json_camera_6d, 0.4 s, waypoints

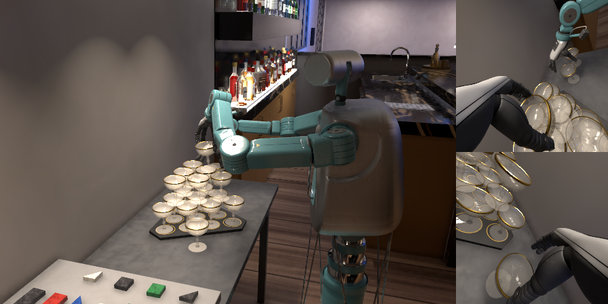R -84 70 1868, -1 95 31, -97 6 -22, 96, tips 15 -9 124, 21 103 125, 4 103 126. L -78 -26 1523, -1 95 30, 59 25 -77, 78, tips 16 -1 125, 21 -93 126, 4 -95 125. Base. Camera 783, 1 -95 -31
{"right": {"position": [-0.084, 0.070, 1.868], "rotation": [0.229, 0.302, -0.925, -0.973, 0.060, -0.221], "gripper": 0.096, "thumb": [0.015, -0.009, 0.124], "index": [0.021, 0.103, 0.125], "middle": [0.004, 0.103, 0.126]}, "left": {"position": [-0.078, -0.026, 1.523], "rotation": [0.809, -0.171, 0.563, 0.588, 0.246, -0.770], "gripper": 0.078, "thumb": [0.016, -0.001, 0.125], "index": [0.021, -0.093, 0.126], "middle": [0.004, -0.095, 0.125]}, "base": [0.000, 0.000, 0.000]}

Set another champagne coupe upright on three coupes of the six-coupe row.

{"right": {"position": [-0.084, 0.069, 1.868], "rotation": [0.237, 0.298, -0.925, -0.971, 0.064, -0.229], "gripper": 0.096, "thumb": [0.015, -0.009, 0.124], "index": [0.021, 0.103, 0.125], "middle": [0.004, 0.103, 0.126]}, "left": {"position": [-0.072, -0.027, 1.527], "rotation": [0.801, -0.059, 0.596, 0.588, 0.271, -0.762], "gripper": 0.064, "thumb": [0.015, -0.014, 0.125], "index": [0.021, -0.086, 0.127], "middle": [0.004, -0.089, 0.125]}, "base": [0.001, 0.000, 0.000]}
